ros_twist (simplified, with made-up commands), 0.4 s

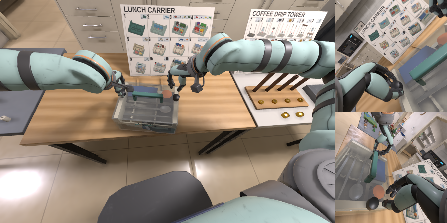R 472 -161 148, 0 0 -100, 82 57 0, 17, tips 12 25 105, 18 53 107, 3 55 106. L 520 39 125, 0 0 -100, -98 20 1, 21, tips 19 -20 105, 20 -56 105, 3 -52 105. Base. Camera 182 -23 506, 47 -19 -86, -28 -96 6

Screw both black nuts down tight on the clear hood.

right_twist: {linear: {x: 0.000, y: 0.000, z: 0.000}, angular: {x: 0.00, y: 0.00, z: 0.00}}
right_gripper: {position: 0.036}
right_thumb: {thumb_x: -0.002, thumb_y: -0.003, thumb_z: 0.002}
right_index: {index_x: -0.001, index_y: 0.001, index_z: 0.001}
right_middle: {middle_x: 0.000, middle_y: 0.003, middle_z: 0.001}
left_twist: {linear: {x: 0.000, y: 0.000, z: 0.000}, angular: {x: 0.00, y: 0.00, z: 0.00}}
left_gripper: {position: 0.034}
left_thumb: {thumb_x: -0.011, thumb_y: 0.013, thumb_z: -0.002}
left_index: {index_x: -0.002, index_y: -0.021, index_z: 0.001}
left_middle: {middle_x: 0.000, middle_y: -0.020, middle_z: 0.000}
cmd_vel: {linear: {x: 0.000, y: 0.000}, angular: {z: 0.000}}
